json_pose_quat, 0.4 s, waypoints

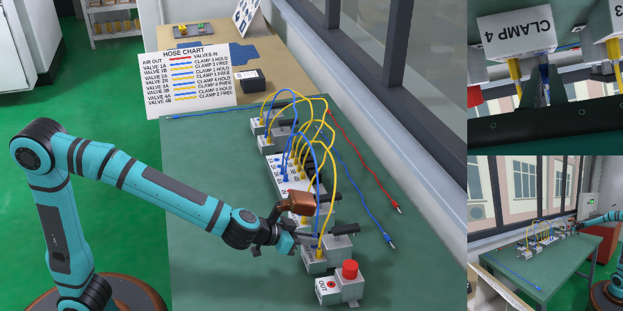R 760 174 76, 71 53 -46, -60 80 0, 11. Base. Camera 939 -778 1001, -31 77 -55, 94 34 -7
{"arm": {"position": [0.760, 0.174, 0.076], "rotation": [0.492, -0.271, 0.811, 0.165], "gripper": 0.011}, "base": [0.000, 0.000, 0.000]}

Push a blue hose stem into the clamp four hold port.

{"arm": {"position": [0.760, 0.175, 0.042], "rotation": [0.489, -0.271, 0.813, 0.164], "gripper": 0.000}}
